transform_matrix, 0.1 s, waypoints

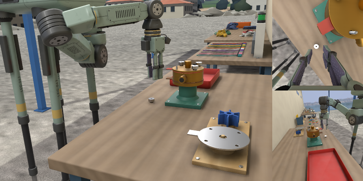R 539 -41 120, 0 0 -100, 87 -50 0, 34. Base. Camera 901 -967 350, -41 86 -29, 91 42 -5
matrix: 0.498 0.867 0.003 0.539 0.867 -0.498 0.002 -0.041 0.003 0.002 -1.000 0.120; gripper: 0.034
base: 0.000 0.000 0.000

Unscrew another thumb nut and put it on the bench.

matrix: 0.905 0.426 0.003 0.563 0.426 -0.905 -0.001 -0.027 0.002 0.002 -1.000 0.170
base: 0.000 0.000 -0.001
